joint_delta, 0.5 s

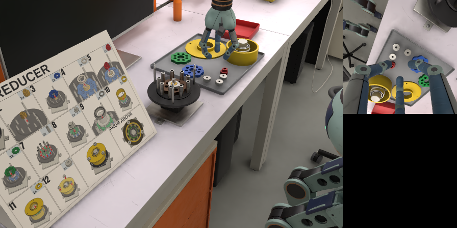R joints 3 26 115 0 30 -1, 422 -26 102, 1 -1 -100, 100 -4 1, 41, tips 0 -29 146, 25 14 147, -24 14 147. Torso joints 253. Base. Camera -3 917 657, 42 -67 -61, -85 -53 0

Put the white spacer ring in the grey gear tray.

R388446447478610483500t500500500i501500501m500500500 B500500500
